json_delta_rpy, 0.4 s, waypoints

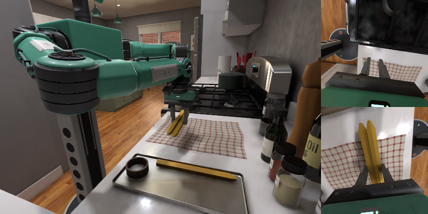R 538 -50 74, 0 2 -100, -100 -3 -1, 40. L 461 234 141, 0 1 -100, 100 2 0, 24. Base. Camera 704 -613 320, -38 87 -30, 92 39 -4

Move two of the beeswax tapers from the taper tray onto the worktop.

{"right": {"position": {"x": 8.0, "y": 29.2, "z": -12.9}, "grip": 0.34}, "left": {"position": {"x": -0.2, "y": -0.7, "z": 0.2}, "rotation": {"roll": 0.1, "pitch": 0.0, "yaw": -0.1}}, "base": {"forward": -0.1, "left": 0.2, "turn_left": 0.0}}
